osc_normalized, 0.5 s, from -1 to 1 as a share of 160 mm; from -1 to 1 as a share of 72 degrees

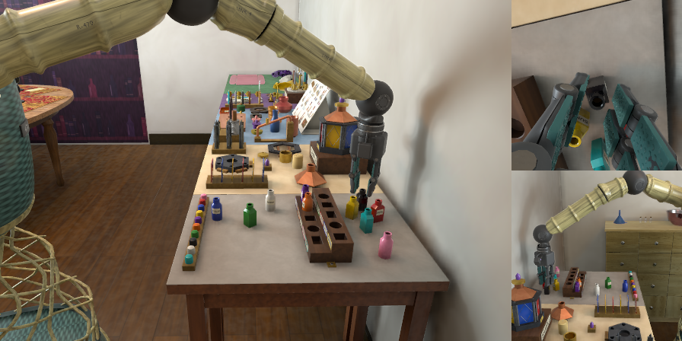R 985 -154 72, 0 0 -100, 69 -72 0, 29. Camera 430 -911 494, 29 87 -39, 95 -32 0

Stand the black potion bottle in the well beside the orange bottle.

[0.000, 0.000, 0.000, 0.000, 0.000, 0.000, 1.00]
